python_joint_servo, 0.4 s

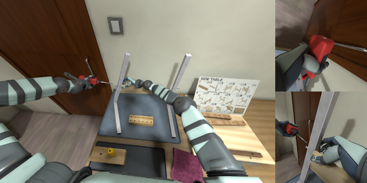R joints 87 -4 42 39 -33 -18 -7, 627 173 213, -20 82 -54, 83 43 35, 30, tips 17 15 105, 25 59 106, 4 56 105, -11 57 102. L joints 143 53 16 108 19 23 110, 616 383 275, 99 -15 -2, -4 -36 93, 11, tips 17 -25 101, 18 -51 104, 3 -46 101, -10 -54 101. Torso joints 709. Base. Head 6 48. Camera 135 11 700, 66 6 -74, 10 -100 0
right.servo_j([1.525, -0.077, 0.738, 0.680, -0.576, -0.319, -0.131])
right.gripper.move(0.030)
right.move_thumb(0.017, 0.015, 0.105)
right.move_index(0.025, 0.059, 0.106)
right.move_middle(0.004, 0.056, 0.105)
right.move_ring(-0.011, 0.057, 0.102)
left.servo_j([2.488, 0.929, 0.286, 1.881, 0.334, 0.396, 1.922])
left.gripper.move(0.011)
left.move_thumb(0.017, -0.025, 0.101)
left.move_index(0.018, -0.051, 0.104)
left.move_middle(0.003, -0.046, 0.101)
left.move_ring(-0.010, -0.054, 0.101)
torso.move(0.709)
base.move(0.000, 0.000, 0.000)
head.move(0.097, 0.835)

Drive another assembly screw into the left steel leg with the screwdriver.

right.servo_j([1.521, -0.076, 0.739, 0.674, -0.592, -0.321, -0.141])
right.gripper.move(0.014)
right.move_thumb(0.009, 0.052, 0.092)
right.move_index(0.017, 0.030, 0.093)
left.servo_j([2.490, 0.919, 0.292, 1.949, 0.378, 0.496, 1.995])
left.gripper.move(0.000)
left.move_thumb(0.022, -0.064, 0.081)
left.move_index(0.016, -0.018, 0.087)
left.move_middle(0.003, -0.043, 0.100)
left.move_ring(-0.010, -0.048, 0.099)
